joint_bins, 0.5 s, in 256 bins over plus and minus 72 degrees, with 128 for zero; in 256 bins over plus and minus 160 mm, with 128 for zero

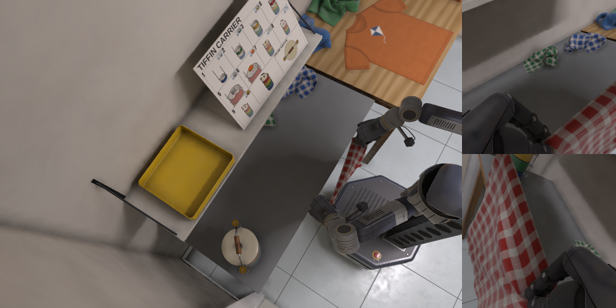R joints 17 -31 -30 116 9 -60 -42, 283 -31 171, 0 0 -100, 70 71 0, 0, tips 15 40 125, 25 48 125, 7 53 127, -10 43 56, -22 42 51. L joints 75 -14 -15 116 39 -104 -56, 286 267 219, -7 -33 -94, -98 21 0, 0, tips 15 -40 125, 25 -49 125, 8 -48 126, -10 -43 56, -22 -42 51. Torso joints 792. Base. Camera 296 580 1484, 29 -21 -93, -82 -56 -13

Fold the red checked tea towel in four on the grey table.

129 128 128 127 128 129 127 0 128 128 128 128 128 128 128 128 128 128 128 128 128 128 128 129 128 127 127 127 129 126 0 128 128 128 128 128 128 128 128 128 128 128 128 128 128 128 91 128 128 128
